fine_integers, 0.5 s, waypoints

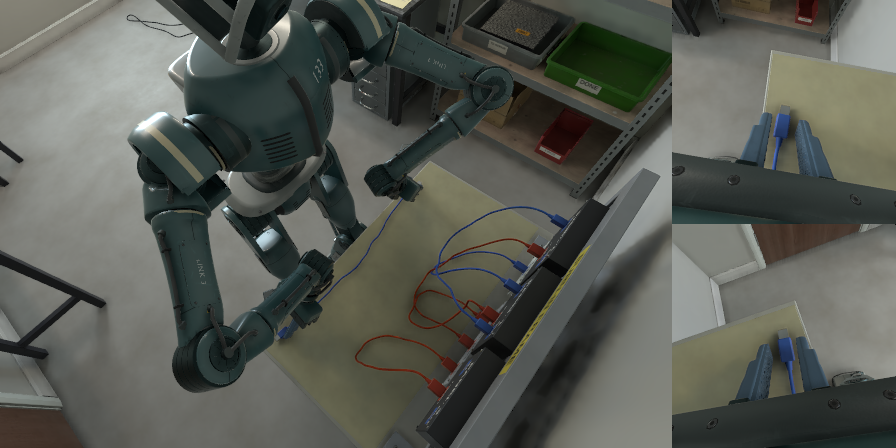R 250 -277 36, -6 -62 -78, -99 11 -1, 28. L 239 247 35, 6 65 -76, 100 -8 1, 28. Base. Camera 541 -296 945, -37 30 -88, 74 67 -8
24952,-27663,3620,17189,-19179,6124,2765,23855,24684,3522,-18915,-17524,-7118,2767,0,0,0

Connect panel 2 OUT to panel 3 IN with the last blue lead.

24946,-28114,1856,17199,-19170,6141,2765,23853,25116,1825,-18840,-17540,-7110,2767,5,0,0
